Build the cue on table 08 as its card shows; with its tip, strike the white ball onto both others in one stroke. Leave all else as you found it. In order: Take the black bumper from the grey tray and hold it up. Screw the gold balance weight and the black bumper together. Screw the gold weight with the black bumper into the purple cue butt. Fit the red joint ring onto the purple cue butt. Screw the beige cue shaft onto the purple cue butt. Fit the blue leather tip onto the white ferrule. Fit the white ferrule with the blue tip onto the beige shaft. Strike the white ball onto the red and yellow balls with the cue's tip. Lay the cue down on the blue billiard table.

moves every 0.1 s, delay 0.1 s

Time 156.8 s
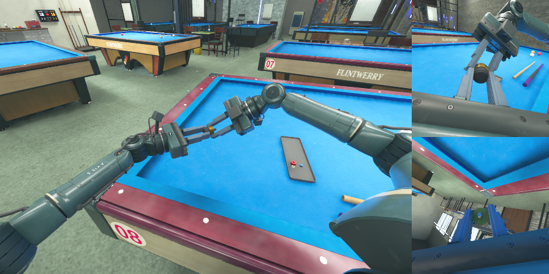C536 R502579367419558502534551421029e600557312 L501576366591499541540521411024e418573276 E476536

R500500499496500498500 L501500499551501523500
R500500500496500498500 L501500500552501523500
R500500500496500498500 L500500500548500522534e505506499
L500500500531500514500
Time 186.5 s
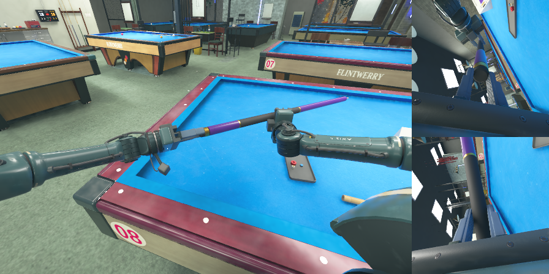C536 R566578396519513597505599485025e613548299 L497575364592500540471570566024e413546282 E476536

R499500499492500497500 L500500500552501523500
R499499499492500497500 L500500499552501523500
R499499499492500497500 L500500499552501523500e499510499
R499500500493500498500 L500500500552501523500
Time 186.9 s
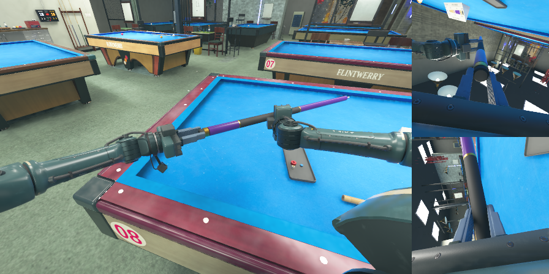C536 R566578396521524595511596474025e613547299 L497575364592500540461493592025e411552280 E476536

R499500500493500498500 L501500500552501523500
R500500499492499497500 L501500500552501523500
R499499499492499497500 L501499500552501523500
R499499499492499497500 L500499500552501523500
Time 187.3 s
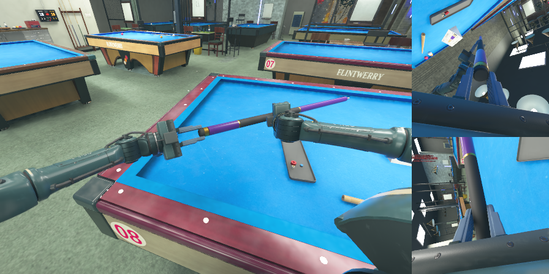C536 R566579396522533592515592463025e613547300 L497575364592500539476422557025e411557279 E476536

R499500499493499497500 L500500500548501521500
R499499499496499498500 L500500500531501513500
L500500500512500505500
hold
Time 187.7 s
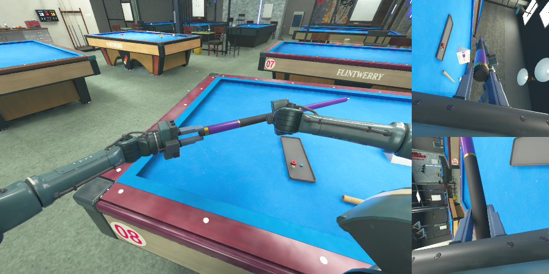C536 R566579396524541588518587454025e612546301 L497575364592500539502400497025e411562278 E476536

R499499499500499500500
hold
hold
R500499499497499499500 L501499500521501509500e501501499
